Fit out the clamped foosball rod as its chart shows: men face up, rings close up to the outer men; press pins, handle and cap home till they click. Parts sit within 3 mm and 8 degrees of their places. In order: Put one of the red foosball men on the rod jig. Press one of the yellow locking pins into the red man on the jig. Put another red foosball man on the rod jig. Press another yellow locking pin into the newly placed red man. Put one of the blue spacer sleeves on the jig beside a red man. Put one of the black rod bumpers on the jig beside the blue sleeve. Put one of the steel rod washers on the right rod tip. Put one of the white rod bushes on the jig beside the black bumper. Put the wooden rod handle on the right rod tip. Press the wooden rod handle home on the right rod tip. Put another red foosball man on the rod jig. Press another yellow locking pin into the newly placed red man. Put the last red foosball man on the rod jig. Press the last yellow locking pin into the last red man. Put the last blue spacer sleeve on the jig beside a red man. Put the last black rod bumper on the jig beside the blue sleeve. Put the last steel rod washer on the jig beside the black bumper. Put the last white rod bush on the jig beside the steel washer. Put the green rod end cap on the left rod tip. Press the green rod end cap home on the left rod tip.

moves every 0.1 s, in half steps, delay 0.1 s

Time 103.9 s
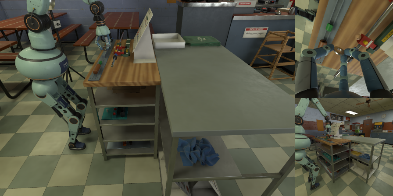C534 R429594543509600502599491504019t500464646i509504647m493503646e363467546

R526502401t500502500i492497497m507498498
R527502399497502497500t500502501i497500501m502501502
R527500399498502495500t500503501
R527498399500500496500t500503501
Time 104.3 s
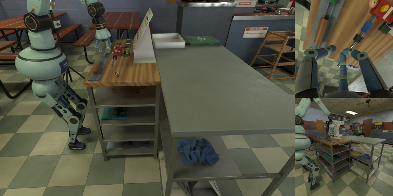C534 R435594520512599502599488504013t500469646i507502647m495501646e368470538

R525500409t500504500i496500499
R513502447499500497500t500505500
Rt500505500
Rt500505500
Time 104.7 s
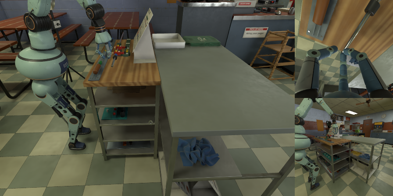C534 R439594502514599502599486504010t500475646i507503648m494502648e371474530

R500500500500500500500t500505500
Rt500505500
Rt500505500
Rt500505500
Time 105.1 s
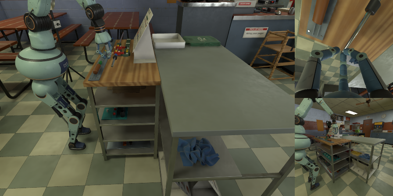C534 R439594502514599502599486504006t500481647i507503648m494502648e371474530

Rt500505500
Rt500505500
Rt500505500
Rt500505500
